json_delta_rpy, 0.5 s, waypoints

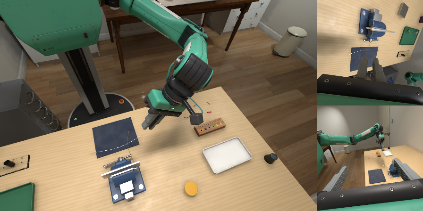R 436 -312 361, 22 97 -12, 97 -22 5, 110. L 645 118 198, -5 -55 -83, -14 -82 55, 13. Camera 864 7 632, -50 32 -80, 49 87 5

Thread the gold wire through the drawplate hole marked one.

{"done": true}
